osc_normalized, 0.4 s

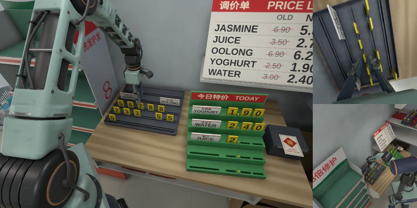R 405 393 93, 1 1 -100, -72 -69 -1, 26. Base. Camera 155 -230 658, 36 64 -68, 85 -53 -5

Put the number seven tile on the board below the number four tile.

[-0.001, 0.007, -0.035, -0.011, 0.003, -0.003, 0.62, 0.000, 0.000, 0.000]
